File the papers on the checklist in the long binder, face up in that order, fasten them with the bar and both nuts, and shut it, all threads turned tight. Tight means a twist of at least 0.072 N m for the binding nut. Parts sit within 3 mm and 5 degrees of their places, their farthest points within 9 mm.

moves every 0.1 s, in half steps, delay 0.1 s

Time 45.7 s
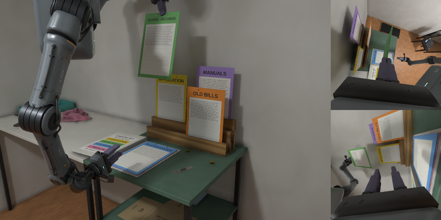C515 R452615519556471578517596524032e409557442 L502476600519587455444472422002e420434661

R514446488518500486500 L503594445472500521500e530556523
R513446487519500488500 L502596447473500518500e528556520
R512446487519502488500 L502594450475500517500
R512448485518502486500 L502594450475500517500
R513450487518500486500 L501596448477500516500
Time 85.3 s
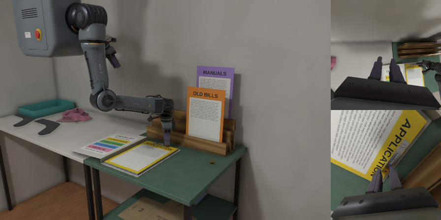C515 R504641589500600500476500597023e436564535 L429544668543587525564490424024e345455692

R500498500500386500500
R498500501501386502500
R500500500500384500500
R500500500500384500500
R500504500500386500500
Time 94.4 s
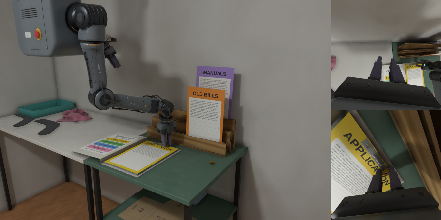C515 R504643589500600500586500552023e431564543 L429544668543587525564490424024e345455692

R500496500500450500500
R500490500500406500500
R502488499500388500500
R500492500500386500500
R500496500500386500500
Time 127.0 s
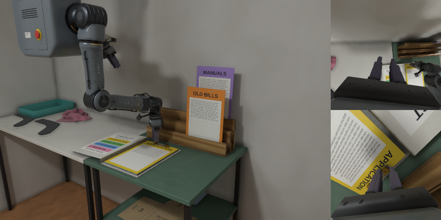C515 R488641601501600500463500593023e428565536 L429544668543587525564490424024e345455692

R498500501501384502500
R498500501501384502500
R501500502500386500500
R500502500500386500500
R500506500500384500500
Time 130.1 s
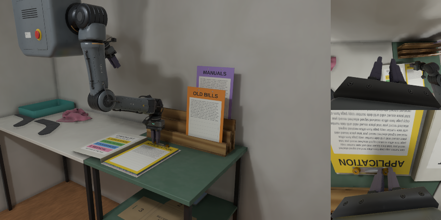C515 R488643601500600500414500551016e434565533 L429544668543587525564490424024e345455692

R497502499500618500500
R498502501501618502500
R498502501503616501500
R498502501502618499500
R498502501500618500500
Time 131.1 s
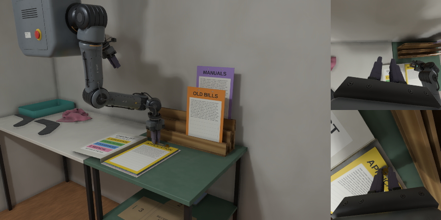C515 R488643600500600500585500552017e424563549 L429544668543587525564490424024e345455692

hold
R502496499500468500500
R502490499500420500500
R502490499500392500500
R500492500500386500500
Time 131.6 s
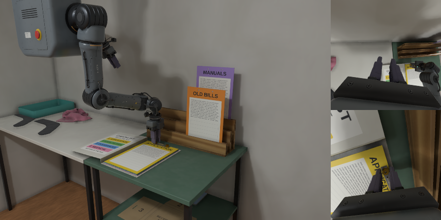C515 R488642601500600500559500581023e424564546 L429544668543587525564490424024e345455692

R498492501500384500500
R498496501500384500500
R500500500500386500500
R500500500500386500500
R500500500500384500500
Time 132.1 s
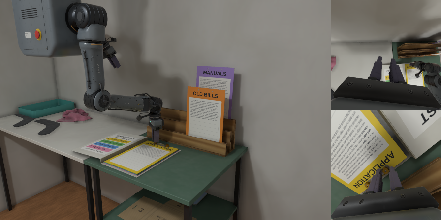C515 R488641601500600500444501583023e429565535 L429544668543587525564490424024e345455692

R500500500500384500500
R501500502501386502500
R499500503501386502500
R500502500500384500500
R499508498500384500500
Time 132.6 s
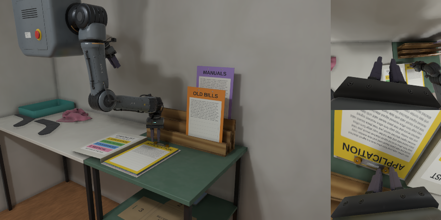C515 R488641601500600500400500496023e435565533 L429544668543587525564490424024e345455692

R500510500500386500500
R498510501500386500500
R501506502500386500500
R500502500500386500489
R500500500501416502500
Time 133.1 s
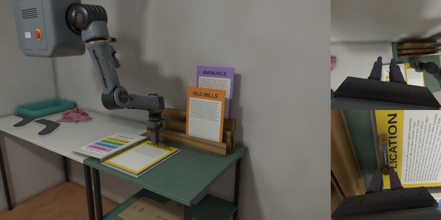C515 R488643601501600500460500408023e450562530 L429544668543587525564490424024e345455692

R499500498499464503500
hold
hold
hold
R498500501500502500494
R499500503500530500500e476508501
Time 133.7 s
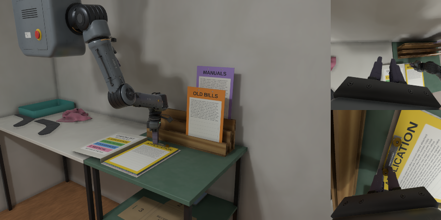C515 R488643600500600500486500401016e456560529 L429544668543587525564490424024e345455692

R499500503500574500500
R499500503500600500500
R501500502500608500500
R501500502502610499500
R500500500502610499500
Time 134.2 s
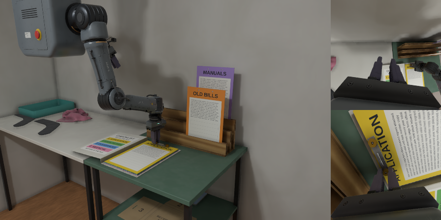C515 R488643601500600500420500440016e445563531 L429544668543587525564490424024e345455692

R500500500501610502500
R500500500501610502500
R500500500500610500500
R499500498500612500500
R499500498500612500500
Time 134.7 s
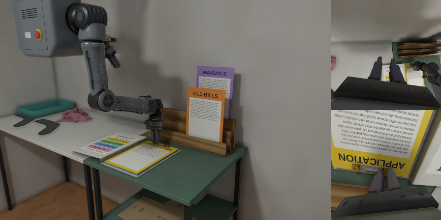C515 R488643601500600500408500539016e434565533 L429544668543587525564490424024e345455692

R500500500501610502500
R500500500501610502500
R500500500500610500500
R500500500500610500500
R500500500501612502500
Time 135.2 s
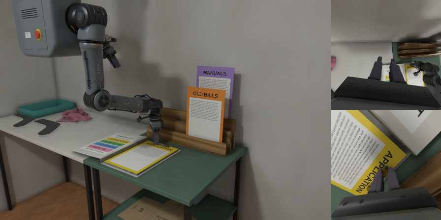C515 R488643601500600500487500599016e428565538 L429544668543587525564490424024e345455692

R500500500501612502500
R500500500500610500500
R500500500500582500500
R498500501500538500500
hold
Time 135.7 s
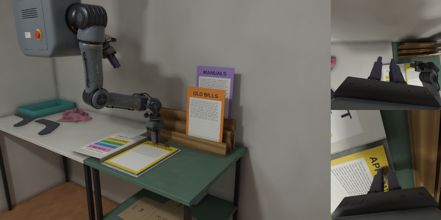C515 R488643601500600500568500573016e424564547 L429544668543587525564490424024e345455692

R500500500
R500500500502502499510
R500500500502502499507
hold
hold
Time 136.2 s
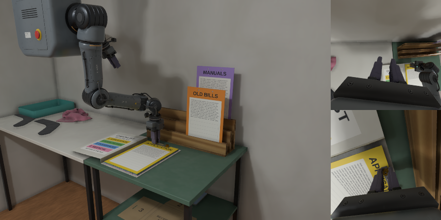C515 R488643601500600500569500572016e424564547 L429544668543587525564490424024e345455692

hold
R499488498500498500500
R496468497500496500500
R479458486505478493500
R452460473511450486500
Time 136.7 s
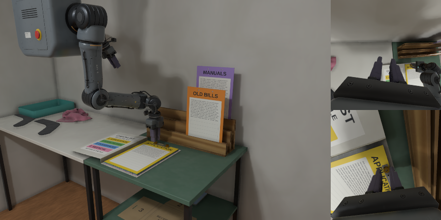C515 R486637600502600502564497577023e422564541 L429544669543587525564490424024e345455692

R429466462512430480500
R426466459515424477500
R428468460513424473500e398456399
R427470458511424470492e426448381
R427472458508424467500e455440371
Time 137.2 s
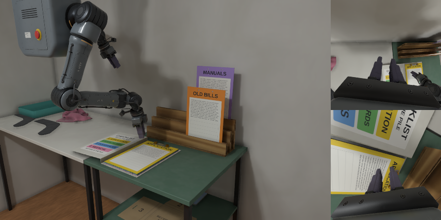C515 R469629590516597519504480598023e400558520 L429544669543587525564490424024e345455692

R426474459507426465500
R425476462505428462500
R424480460503430458500
R426484459500432455500
R426488459496434453500
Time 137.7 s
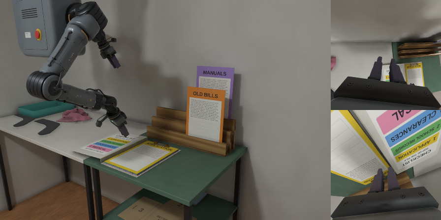C515 R448622578530587539434489574015e396540485 L429544668543587525564490424024e345455692

R427492458494436449500
R427496458495440446500
R426498459493442443500e539474462
R426502459490444440500e570502474
R429506457487448439500e551512490
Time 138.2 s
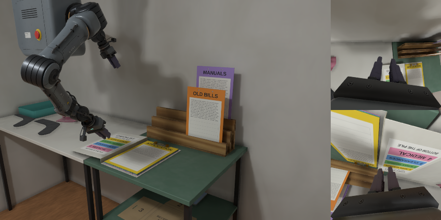C515 R427621567543571556410535524015e401525469 L429544668543587525564490424024e345455692

R427508458486450437500e513512504
R423510458484454434500e497522517
R427512458484458432500
R429524466484462434500
R428544478484466438500
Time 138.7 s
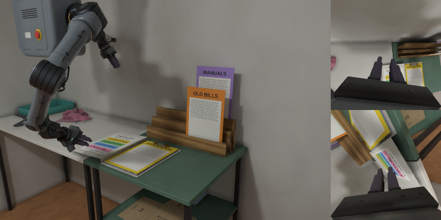C515 R406624555552550569447583480015e406530471 L429544668543587525564490424024e345455692

R445562503489476456500
R468576525494488479500
R485572532
R490556525
R496534511498500501500
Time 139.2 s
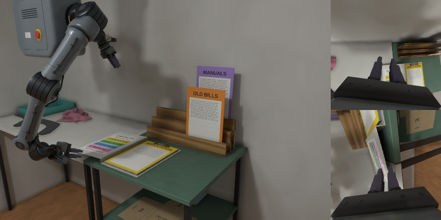C515 R395641559554540574476592468015e391543493 L429544669543587525564490424024e345455692

R499514503
hold
hold
R501500502
R510500515
R522498529
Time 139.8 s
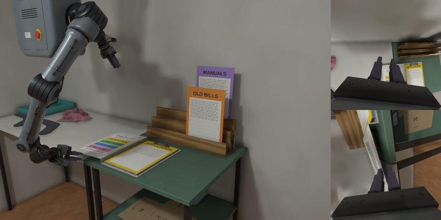C515 R395644560554541574476591467015e389545498 L429544668543587525564490424024e345455692

R527496536501502502500
R525490532503504505500
R515472521511508512500
R510454506518512522500
R510442497524518535500
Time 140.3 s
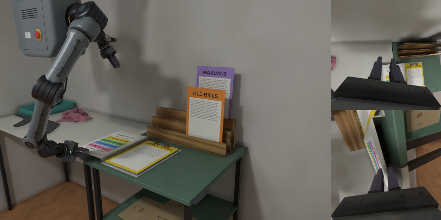C515 R401641567555541573470591472015e394546494 L429544668543587525564490424024e345455692

R513438491531522543500
R521438485534526545500
R527440482537528546500
R533446477538526548500
R538450474536526549500
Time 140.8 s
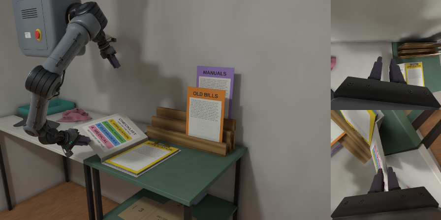C515 R405624564554541573434575507015e398535478 L429544668543587525564490424024e345455692

R545456468535526547500e536466457
R546464468535526547500e556480465
R550472466535526547500e568490470
R553480462536528549500e573494476
R554490461536528549500e575498484
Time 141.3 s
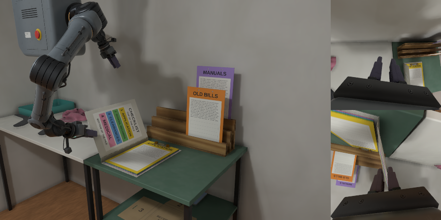C515 R417613555554541573416529546015e411526466 L429544668543587525564490424024e345455692

R556496460536528549500e572500491
R554506461536528549500e559496493
R553514462536526549500e537490493
R551524463535526547500e517490494
R548530462536528549500
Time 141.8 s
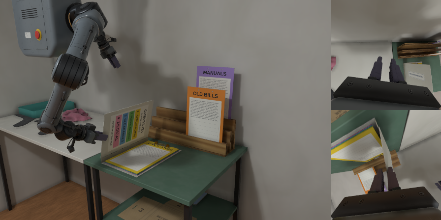C515 R433613545554541574431471567015e428524463 L429544668543587525564490424024e345455692

R544538467536528549500
R539544471536526549500
R535548476535526547500
R529550478532524545500
R520542486525520537500
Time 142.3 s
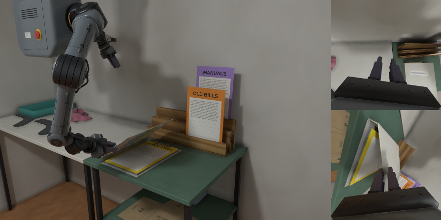C515 R445624536554540574472426561015e426525464 L429544668543587525564490424024e345455692

R512534492519516529500
R508530494516512523500
R506528495515512521500
R504526496514512520500
R504524496511510517500
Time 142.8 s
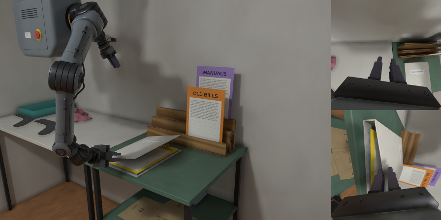C515 R448634533554540574504411546015e421531467 L429544668543587525564490424024e345455692

R504518498509506513500
R504514498507504510500
R502510499506504508500
R500508500504504507500
R500506500
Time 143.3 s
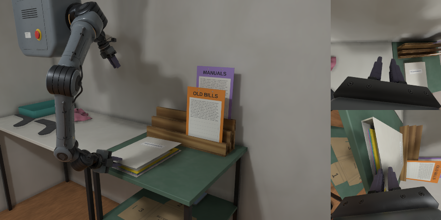C515 R449639532554540574518409537015e419534470 L429544668543587525564490424024e345455692

R500504500501502502500
R500504500504502503500
R500504500
R503502501501502502500
R501502502501502502500
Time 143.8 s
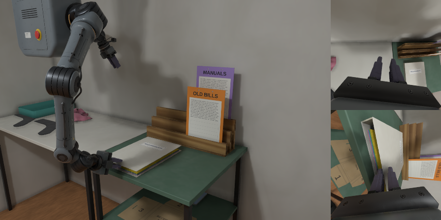C515 R449640532554540574521409535015e418535471 L429544668543587525564490424024e345455692

R500502500501500502500
R500502500501500502500
R500502500501500502500
hold
R500502500501502502500
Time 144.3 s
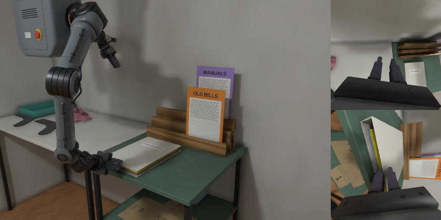C515 R449641532554541573523409534015e418535471 L429544668543587525564490424024e345455692

hold
R500500500500500500500
R500500500
R498500496
R489500488
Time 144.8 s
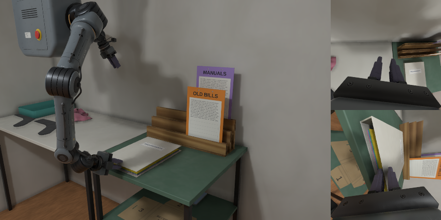C515 R449641532554541573524409533015e418535472 L429544668543587525564490424024e345455692

R480500474e492500502
R476500465
R475494463501500502530
R471476461
R470456459
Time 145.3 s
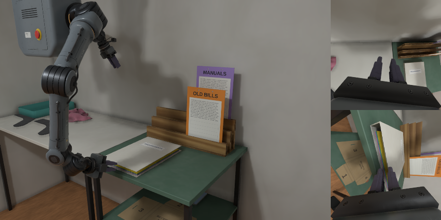C515 R443640524554541573525409533015e415534471 L429544668543587525564490424024e345455692

R469442457
R472438458
R477448467502500499500
R485464479
R491482491
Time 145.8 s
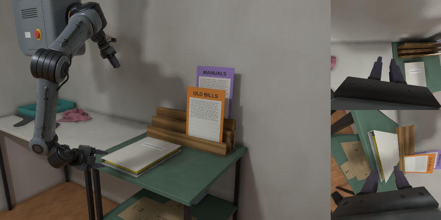C515 R436625514554541573525409533045e412520462 L429544668543587525564490424024e345455692

hold
R501500502
hold
hold
hold
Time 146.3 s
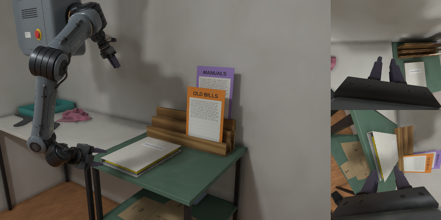C515 R435624513554541574524409532045e412518462 L429544668543587525564490424024e345455692

hold
hold
hold
hold
hold
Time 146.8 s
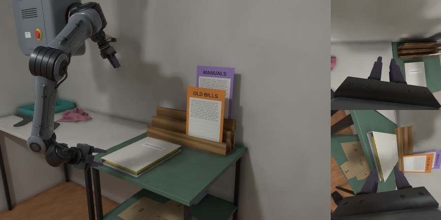C515 R435624513554541574524409532045e412518462 L429544668543587525564490424024e345455692

done
